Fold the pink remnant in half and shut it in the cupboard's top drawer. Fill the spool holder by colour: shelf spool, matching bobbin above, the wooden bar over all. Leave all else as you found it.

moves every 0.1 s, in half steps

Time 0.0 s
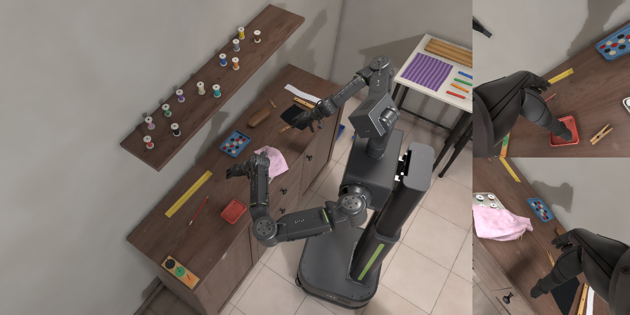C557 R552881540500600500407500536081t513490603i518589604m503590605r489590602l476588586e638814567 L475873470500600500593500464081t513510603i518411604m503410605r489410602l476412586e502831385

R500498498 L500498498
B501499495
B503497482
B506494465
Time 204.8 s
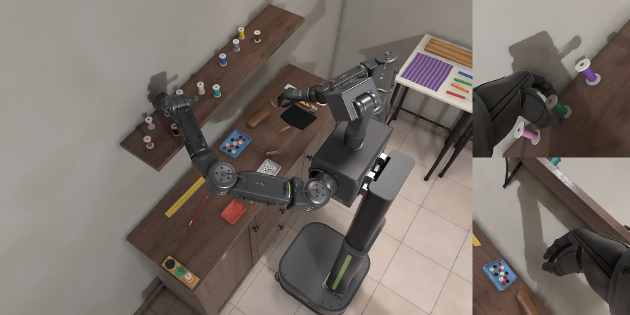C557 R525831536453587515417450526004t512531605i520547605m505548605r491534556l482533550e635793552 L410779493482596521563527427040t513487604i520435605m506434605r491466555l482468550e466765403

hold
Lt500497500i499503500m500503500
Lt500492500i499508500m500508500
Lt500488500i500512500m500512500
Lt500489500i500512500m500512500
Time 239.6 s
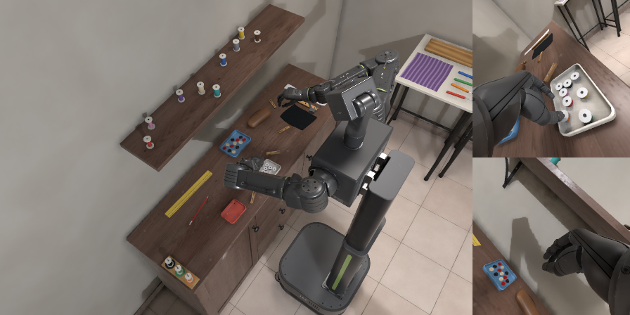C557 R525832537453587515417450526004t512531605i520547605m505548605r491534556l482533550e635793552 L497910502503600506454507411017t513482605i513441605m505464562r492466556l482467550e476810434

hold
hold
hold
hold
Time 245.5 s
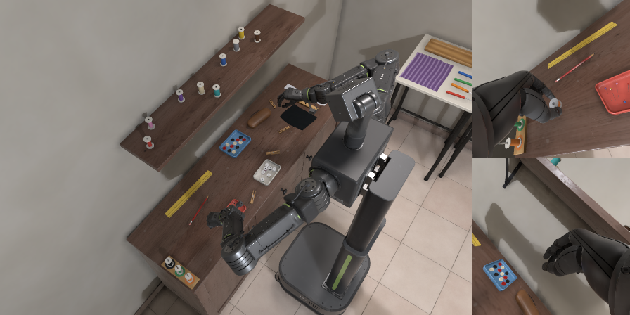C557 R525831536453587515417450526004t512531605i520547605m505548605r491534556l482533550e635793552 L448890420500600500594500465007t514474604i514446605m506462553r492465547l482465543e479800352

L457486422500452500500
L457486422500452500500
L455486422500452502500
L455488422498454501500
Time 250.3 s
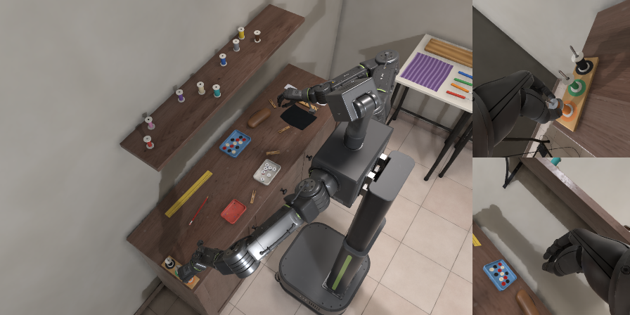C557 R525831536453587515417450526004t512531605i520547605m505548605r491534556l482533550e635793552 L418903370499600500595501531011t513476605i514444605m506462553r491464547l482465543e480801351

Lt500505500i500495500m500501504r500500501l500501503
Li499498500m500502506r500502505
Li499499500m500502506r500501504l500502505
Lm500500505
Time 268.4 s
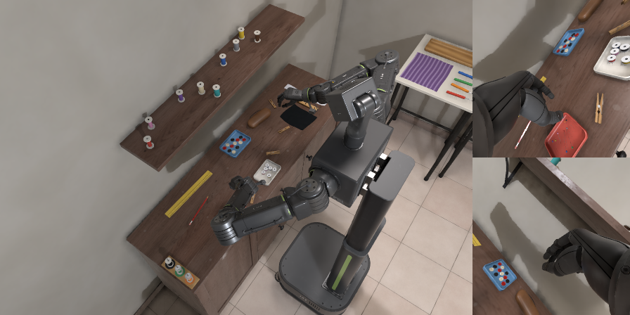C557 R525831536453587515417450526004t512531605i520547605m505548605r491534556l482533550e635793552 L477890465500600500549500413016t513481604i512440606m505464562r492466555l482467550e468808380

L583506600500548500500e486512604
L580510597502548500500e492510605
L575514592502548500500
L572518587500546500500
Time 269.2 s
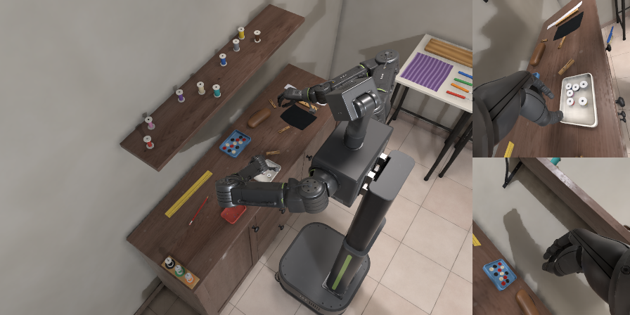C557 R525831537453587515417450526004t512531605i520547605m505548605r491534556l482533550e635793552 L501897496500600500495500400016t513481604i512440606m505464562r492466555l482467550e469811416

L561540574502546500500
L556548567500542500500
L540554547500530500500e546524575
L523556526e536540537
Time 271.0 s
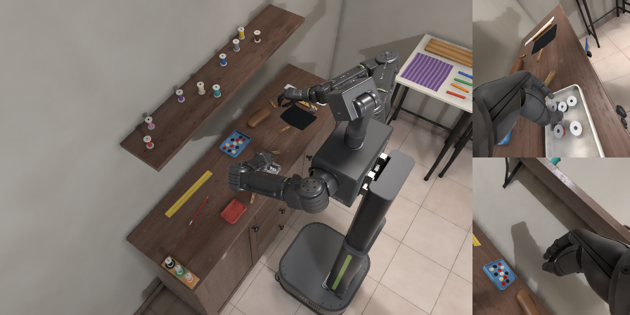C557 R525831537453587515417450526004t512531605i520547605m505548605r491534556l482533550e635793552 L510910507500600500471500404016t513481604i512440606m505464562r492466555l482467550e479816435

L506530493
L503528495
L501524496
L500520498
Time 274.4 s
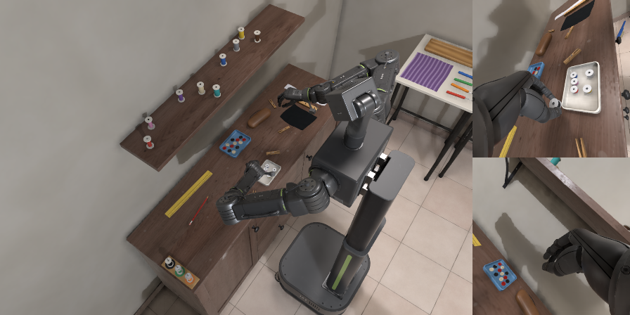C557 R525831536452587515417450526004t512531605i520547605m505548605r491534556l482533550e635793552 L492898487501600500511500401007t513473604i513446606m505462553r491465547l482465543e470819401

L425488417500452500500
L425486419500452500500
L425488419500452502500
L427488419500452502500e506484430
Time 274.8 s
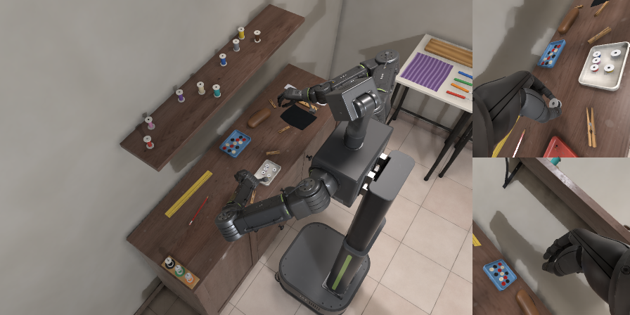C557 R525831536453587515417450526004t512531605i520547605m505548605r491534556l482533550e635793552 L479896474501600501538500408007t513473604i513446606m505462553r491465547l482465543e470818386

L427488419498454500500
L427488419498454500500
L426486421500454500500
L427486419500452502500
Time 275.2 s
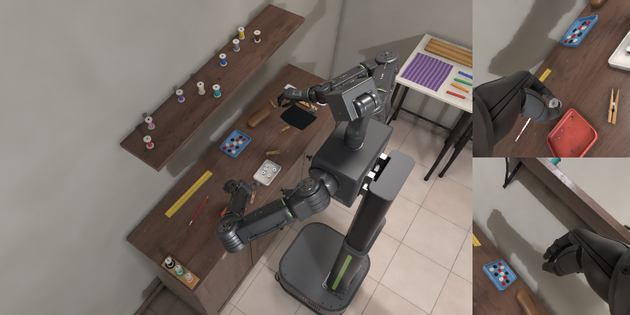C557 R525831536453587515417450526004t512531605i520547605m505548605r491534556l482533550e635793552 L466894460501600500562500421007t513473604i513446606m505462553r491465547l482465543e472815375

L426486421500452502500
L427486419500452502500
L425486419500452500500
L425486419500452500500e508474465
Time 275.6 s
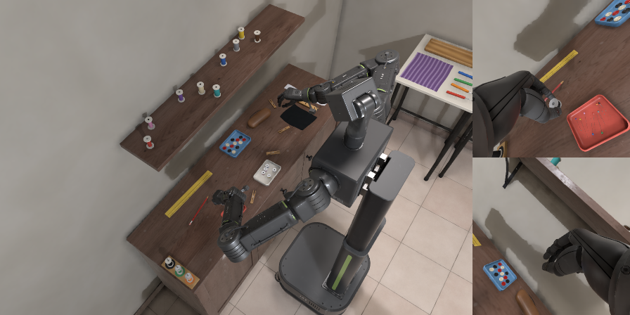C557 R525831536453587515417450526004t512531605i520547605m505548605r491534556l482533550e635793552 L453892447500600501581500442007t513473604i513446606m505462553r491465547l482465543e474812366

L426486421498452500500
L426488421498454500500
L426486421500454502500
L427486419500454502500
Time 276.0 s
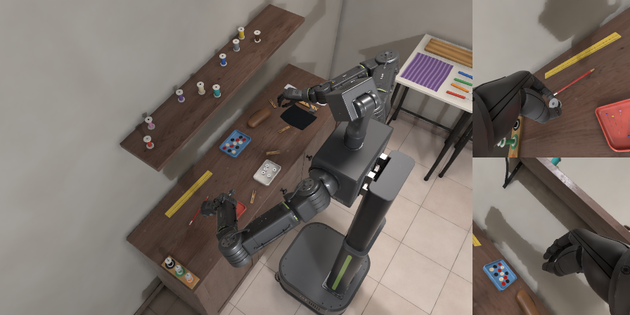C557 R525831536453587515417450526004t512531605i520547605m505548605r491534556l482533550e635793552 L440890434501600500594499466007t513473604i513446606m505462553r491465547l482465543e475808361

L427486419500452502500
L428486421500452500500
L428486421500452500500
L428486421498452500500
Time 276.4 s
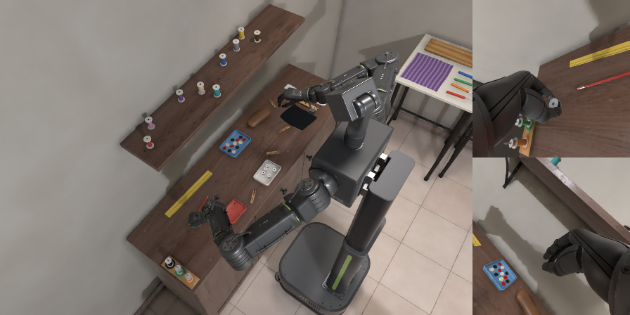C557 R525831536453587515417450526004t512531605i520547605m505548605r491534556l482533550e635793552 L427888420501600501600499494007t513473604i513446606m505462553r491465547l482465543e477806358

L427486419498454501500t502488496r500499500e496488501
L421486416498454501500
L416488410500458502500
L411490405500466502500
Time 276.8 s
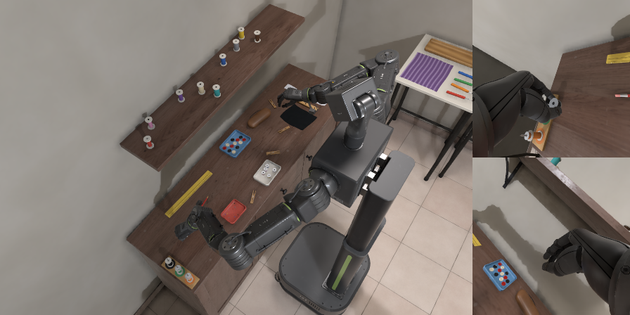C557 R525831536453587515417450526004t512531605i520547605m505548605r491534556l482533550e635793552 L413886406501600500598499521006t514473604i513446606m505462553r491464547l482465543e476804358

L410496401500476502500
L412506403
L420518413
L444532440
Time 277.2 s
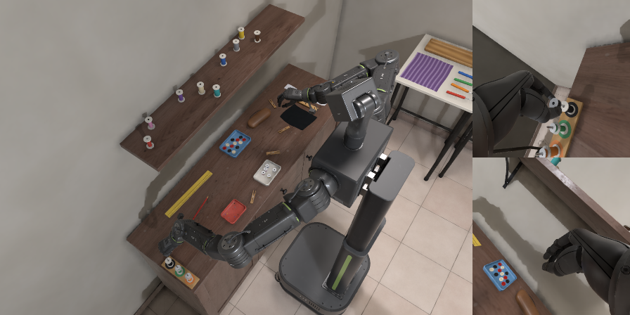C557 R525831536453587515417450526004t512531605i520547605m505548605r491534556l482533550e635793552 L398887391501600501595499531006t514473604i513446606m505462553r491464547l482465543e475806360

L469542466
L491534488
hold
L502506500
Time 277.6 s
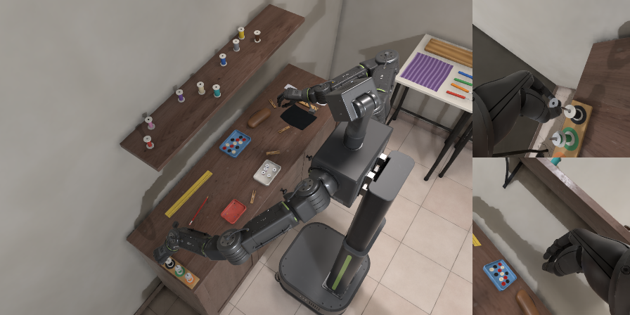C557 R525831536453587515417450526004t512531605i520547605m505548605r491534556l482533550e635793552 L394893386500600500595500531006t514473604i513446606m505462553r491464547l482465543e474809364

hold
hold
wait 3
L504498501
Lt500489497
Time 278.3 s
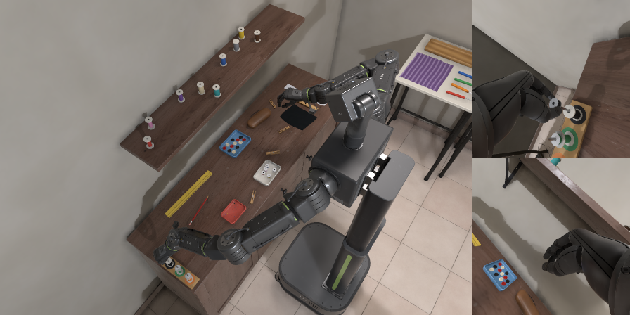C557 R525831536453587515417450526004t512531605i520547605m505548605r491534556l482533550e635793552 L394893386500600500595500531006t514473604i513446606m505462553r491464547l482465543e474810364

L504498501
hold
hold
L505504503501500502500
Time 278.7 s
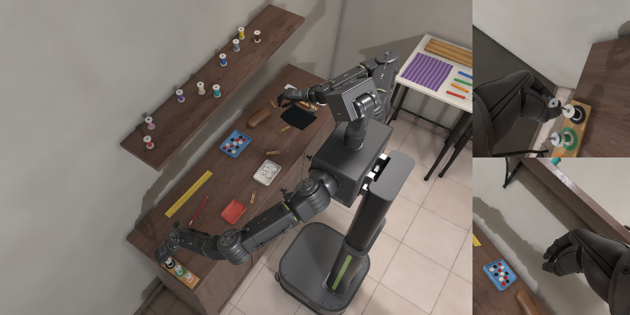C557 R525831536453587515417450526004t512531605i520547605m505548605r491534556l482533550e635793552 L394893387500600500595500531007t513473604i513446606m505462553r491464547l482465543e474810364

L509510504501500504500
L509516504501500506500
L507522504
L503530503e495514519
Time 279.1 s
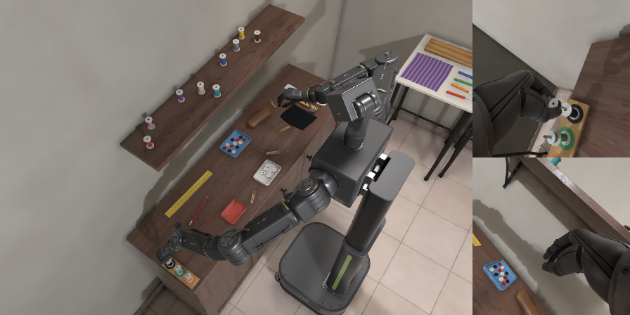C557 R525831536453587515417450526004t512531605i520547605m505548605r491534556l482533550e635793552 L395896387497600500595502531007t513473604i513446606m505462553r491464547l482465543e475811364

L502538500
L502536499
L502530500
hold
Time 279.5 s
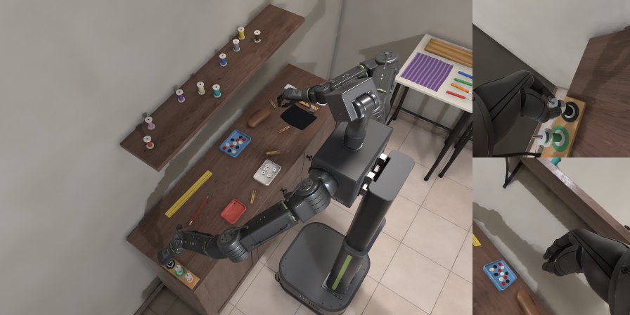C557 R525831536453587515417450526004t512531605i520547605m505548605r491534556l482533550e635793552 L395902387497600501595503531006t513473604i513446606m505462553r491464547l482465543e474814368

L504508501
hold
hold
hold
Lt501492497i501510497
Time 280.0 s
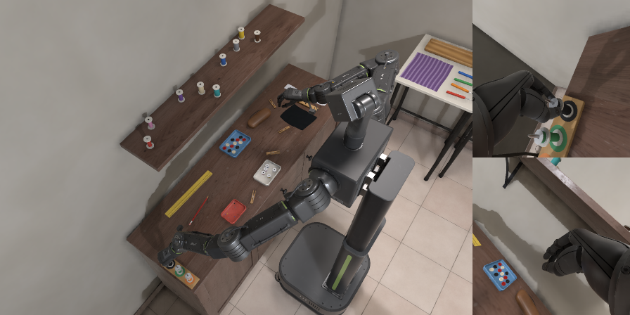C557 R525831536453587515417450526004t512531605i520547605m505548605r491534556l482533550e635793552 L395903387497600500595503531006t513473604i513446606m505462553r491464547l482465543e474815369

Lt500497499i500503499
Lt500501500i500499500
Lt500501500i500499500
Lt500502500i500499500
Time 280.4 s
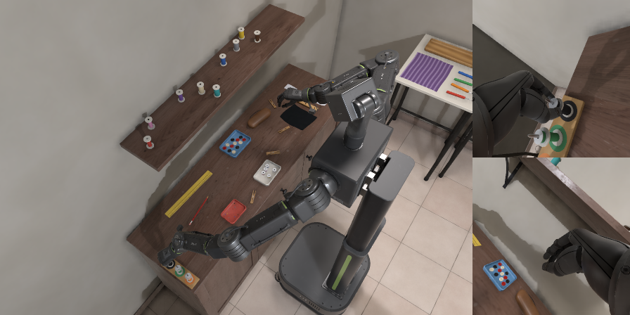C557 R525831536453587515417450526004t512531605i520547605m505548605r491534556l482533550e635793552 L395903387497600500595503531009t513474604i512444606m505462553r491464547l482465543e474815369

Lt500503500i500498500
Lt500505500i500495500m500500501r500501501l500500501
Lt500505500i500497499m500501505r500500503l500500502
Lr500502505l500501503
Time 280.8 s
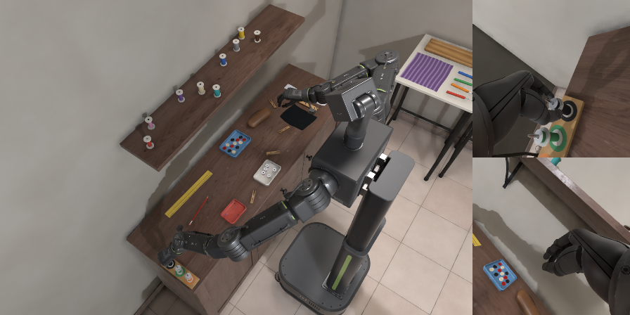C557 R525831536453587515417450526004t512531605i520547605m505548605r491534556l482533550e635793552 L395903387497600500595503531015t513479604i512440606m505463554r491464548l481465544e474815369

Lm500500505r500501503l501502505
Lm500500505r500502503l500501503
Lr500501503l500500502
Ll500500501
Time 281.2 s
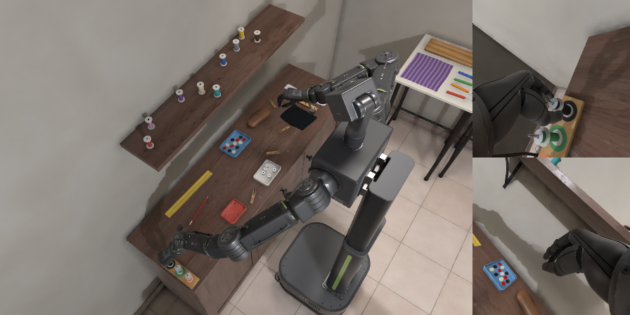C557 R525831536453587515417450526004t512531605i520547605m505548605r491534556l482533550e635793552 L395903387497600500595503531016t513480604i512440605m505464561r491466553l481466548e474815369

Lm500500502
L502498499r500500502l500500501
Lt500501500
Ll501500501
hold
L502494500
L502478500l500501501
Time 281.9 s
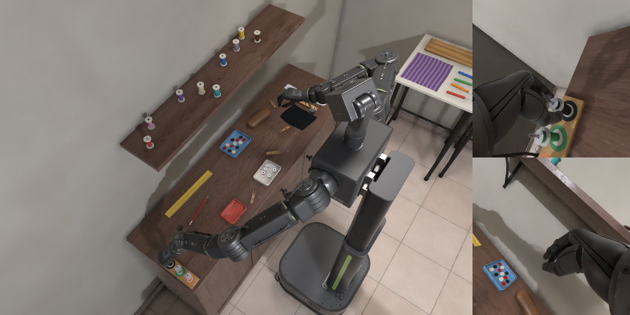C557 R525831536453587515417450526004t512531605i520547605m505548605r491534556l482533550e635793552 L395903387497600500595503531017t513481604i512440605m505464562r491467556l482467550e474815369

L502458500
L502436499
L502426499
L502432500
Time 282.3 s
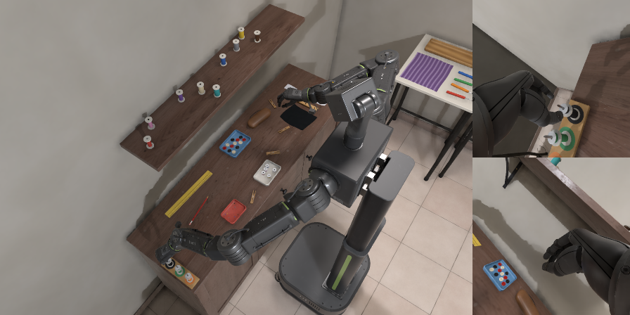C557 R525831536453587515417450526004t512531605i520547605m505548605r491534556l482533550e635793552 L395893387497600500595503531017t513481604i512440605m505464562r491467556l482467550e475810364

L502448500
L502468500
hold
hold
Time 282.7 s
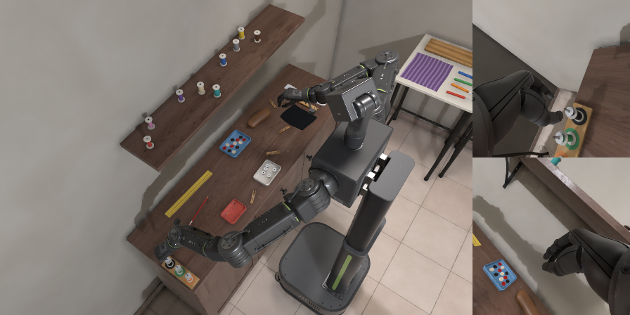C557 R525831536453587515417450526004t512531605i520547605m505548605r491534556l482533550e635793552 L395888387497600500595503531017t513481604i512440605m505464562r491467556l482467550e475806361

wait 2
Lt500501501i500499501
Lt500507502i500492502m499499508
Lt500517502i503482502m498488530
Lt500524499i504477499m499465540
Lt500523498i504482498m500454534
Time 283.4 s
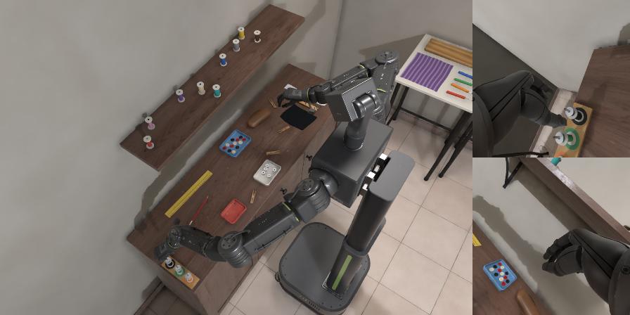C557 R525831536453587515417450526004t512531605i520547605m505548605r491534556l482533550e635793552 L395888387497600500595503531045t512496606i515423607m504454591r491467556l482467550e475806360

Li505488497m501459515
Lm501476502
Lm501489499
hold
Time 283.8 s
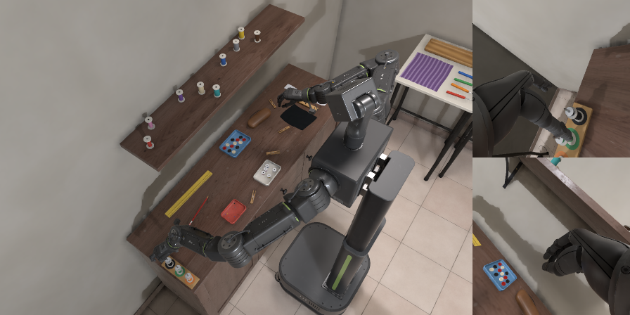C557 R525831536453587515417450526004t512531605i520547605m505548605r491534556l482533550e635793552 L395888387497600500595503531081t512510603i519413605m505412605r491467556l482467550e475806360

hold
L521498523500514500500t500492501i501503500m500504500
L540498548500528500500t500486501i501508500m500510500
L555498571500540500500t500485501i501510500m500512500
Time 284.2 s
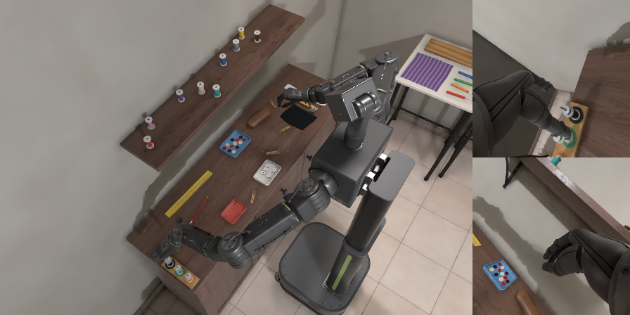C557 R525831536453587515417450526004t512531605i520547605m505548605r491534556l482533550e635793552 L397888391497600501597503525075t513504604i520418606m505415605r491467556l482467550e476806359

L563498581500544500500t500488500i500507499m500512500
L566498585500548498500t500488500i500508499m500512500e505488489
L568498586500548498500t500493500i500510500m500512500e501490494
L568498588500548498500t500493500i500511500m500510500
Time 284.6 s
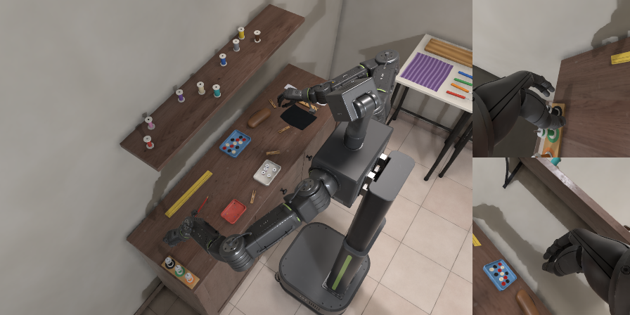C557 R525831536453587515417450526004t512531605i520547605m505548605r491534556l482533550e635793552 L408887404497600501600503498047t513489605i520429605m505430605r491467556l482467550e477804357

L568500588500548500500t500496500i500505500m500505500
L568500588500550500500t500501500m500501500
L568500586500550500500t500496499i500502499m500503499r500500499l500500499
L568500586500550498500t500499500i500502500m500502500r500499500l501500500
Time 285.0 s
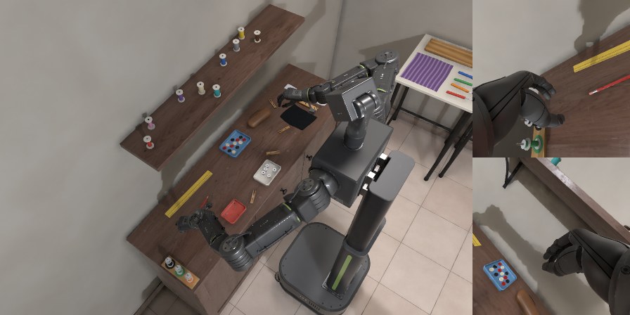C557 R525831536453587515417450526004t512531605i520547605m505548605r491534556l482533550e635793552 L419888419497600501595503470039t513487604i520435605m505435605r491467555l482467550e477804357

L568500586500548498500t500497500
L568498586500548498500t500494500i500504500m500503500r500500499l500500499
L568498586500548500500t500499500i500501500m500499500r500501500l500499500e486504525
L568498586500548500500t500501500m500499500r500501500
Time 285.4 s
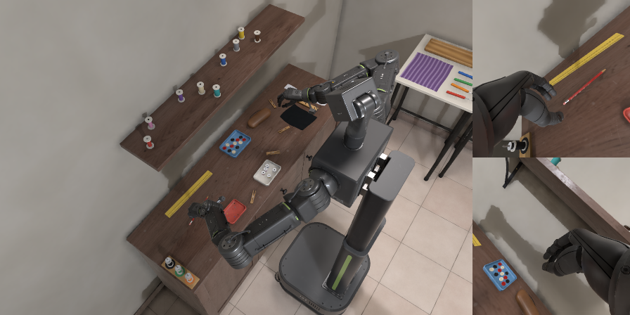C557 R525831536453587515417450526004t512531605i520547605m505548605r491534556l482533550e635793552 L430888434498600501583502444031t513482604i520439605m505438605r492466555l482467549e475806360

L566498585500548500500r500500501l500500501
L566500585500550500500i500499500
L566500585500550498500
L566500585500548500500
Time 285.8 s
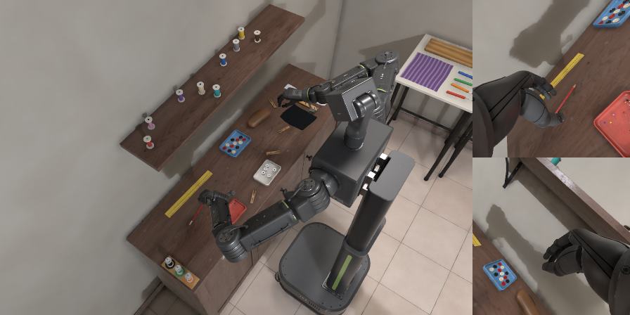C557 R525831536453587515417450526004t512531605i520547605m505548605r491534556l482533550e635793552 L442888448499600501564502423035t512484604i520437605m505437605r492467556l482467550e473807366

L566498585500548500500
L568498586500548500500e474498566
L566498585500548498500e475496570
L566498585500548498500e476492576
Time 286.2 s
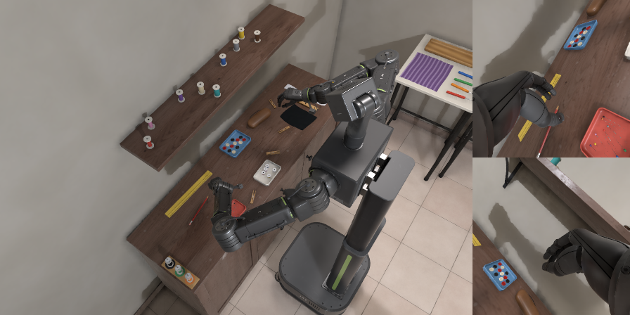C557 R525831536453587515417450526004t512531605i520547605m505548605r491534556l482533550e635793552 L453888463499600501540501408035t512484604i520437605m505437605r492467556l482467550e469808376

L566498585500548500500
L566498585500548500500
L566498585500548500500
L566498585500548500500
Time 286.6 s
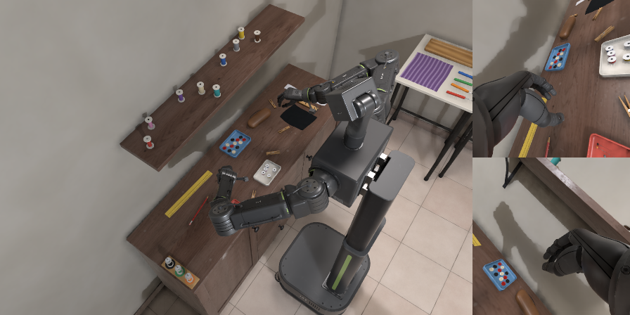C557 R525831536453587515417450526004t512531605i520547605m505548605r491534556l482533550e635793552 L464888478500600501512501401035t512484604i520437605m505437605r492467556l482467550e466806390

L566498585500550500500
L566498585500548500500
L567498583500548500500
L567498583500548500500
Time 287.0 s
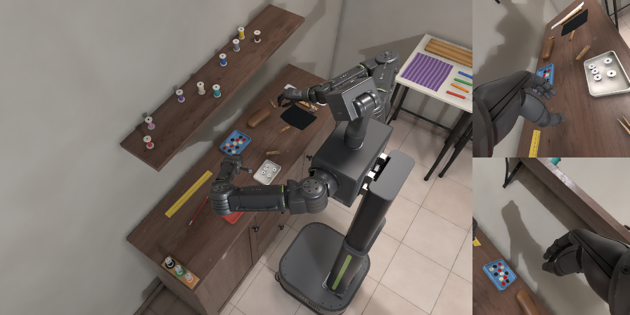C557 R525831537453587515417450526004t512531605i520547605m505548605r491534556l482533550e635793552 L475888493500600500484500401035t512484604i520437605m505437605r492467556l482467550e465804408

L565498583500548500500
L561498574500544500500e527532576
L551498561500536500500e527530562
L534498537500522500500e519522541
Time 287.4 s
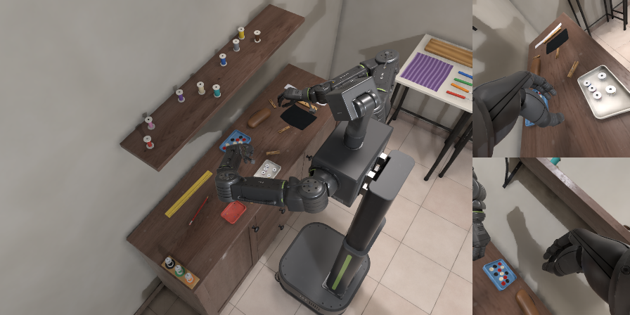C557 R525831537453587515417450526004t512531605i520547605m505548605r491534556l482533550e635793552 L485888506500600500459500409035t512484604i520437605m505437605r492467556l482467550e469808421

Le510512519
hold
L500498498
hold
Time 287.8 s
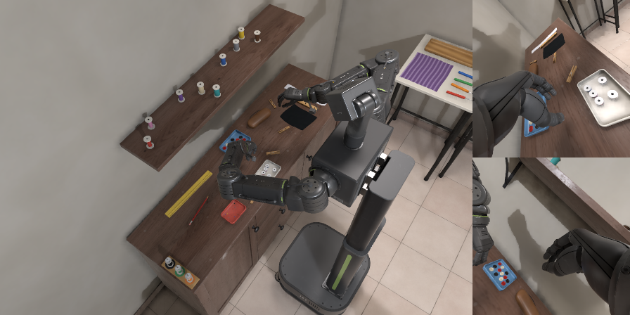C557 R525831537453587515417450526004t512531605i520547605m505548605r491534556l482533550e635793552 L487888508500600499455499411035t512484604i520437605m505437605r492467556l482467550e471809424

hold
B500498500
B500493500
B500486500
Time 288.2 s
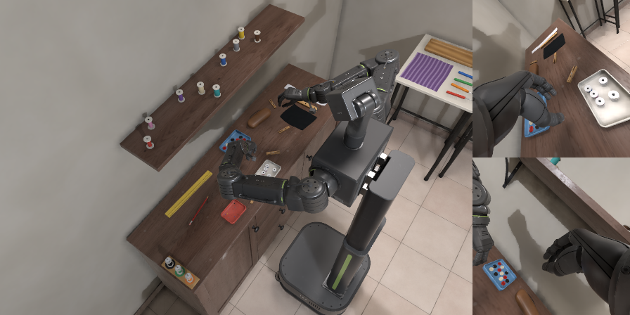C557 R526831537453587515417450526004t512531605i520547605m505548605r491534556l482533550e636793553 L488888509500600500455500411035t512484604i520437605m505437605r492467556l482467550e471809425

B500479500
L505498503500502500500 B500471501
B500464501
L504498501 B500458500
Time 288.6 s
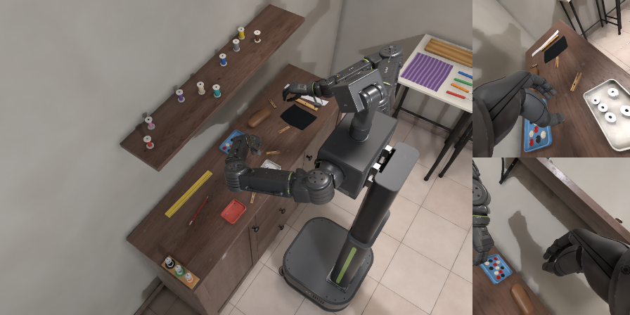C557 R532831546453587515417450526004t512531605i520547605m505548605r491534556l482533550e643793562 L495888518500600500454500411035t512484604i520437605m505437605r492467556l482467550e479809434

B500453500
B500448501
B500444501
B500441501
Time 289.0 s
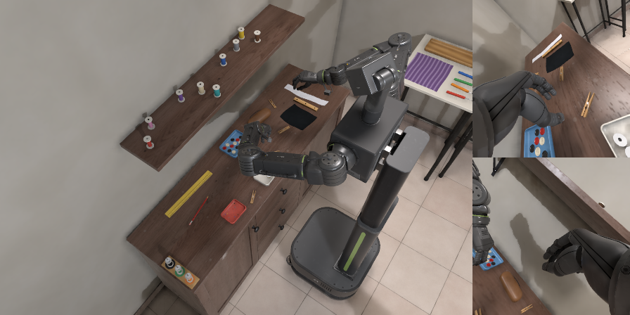C557 R546831564453587515417450525004t512531605i520547605m505548605r491534556l482533550e656793580 L508888536500600500454500411035t512484604i520437605m505437605r492467556l482467550e492809451

B500439501
B500438501
B500437501
B500438500
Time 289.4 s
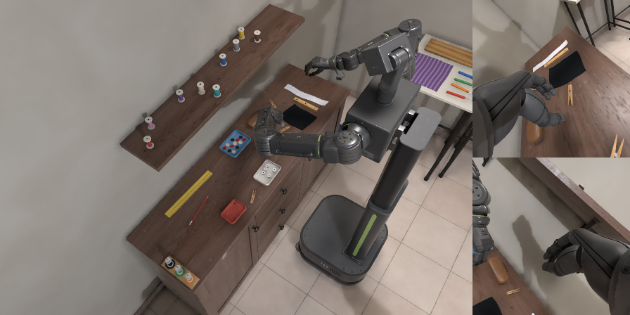C557 R562831585452587515417450525004t512531605i520547605m505548605r491534556l482533550e671793601 L524888557500600500455500411035t512484604i520437605m505437605r492467556l482467550e508809472

B500439500
B500442501
B501445501
B501450501
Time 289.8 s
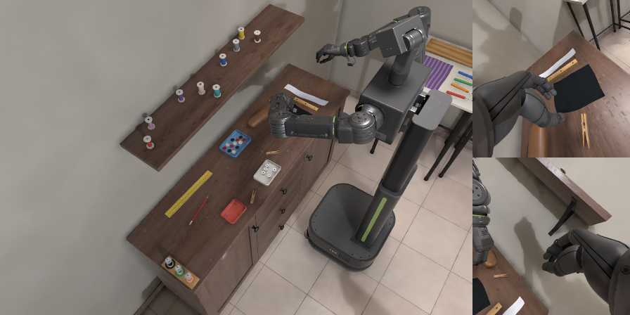C557 R577832606452587514417450525004t512531605i520547605m505548605r491534556l482533550e686793622 L539888577500600500455500411035t512484604i520437605m505437605r492467556l482467550e523809492

B500455501
B499461500
B500467500
B500473500
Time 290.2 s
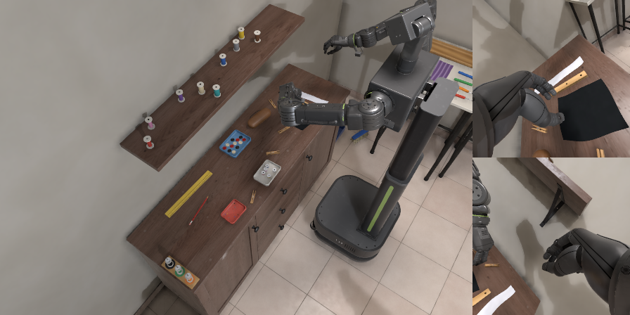C557 R587831620452587514417450525004t512531605i520547605m505548605r491534556l482533550e696793636 L549888591500600500455500411035t512484604i520437605m505437605r492467556l482467550e533809505

B500480500
B500488500
hold
hold
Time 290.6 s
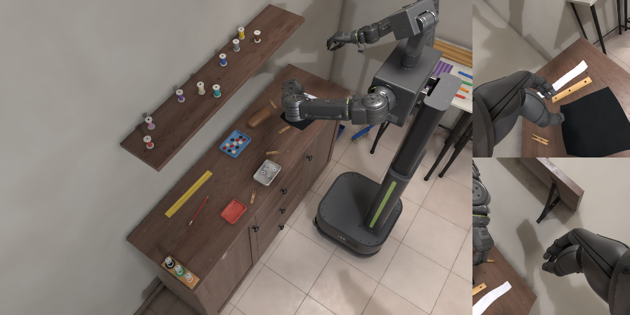C557 R591832625452587514417450525004t512531605i520547605m505548605r491534556l482533550e700793640 L553888596500600500455500411035t512484604i520437605m505437605r492467556l482467550e537809510

hold
hold
hold
hold
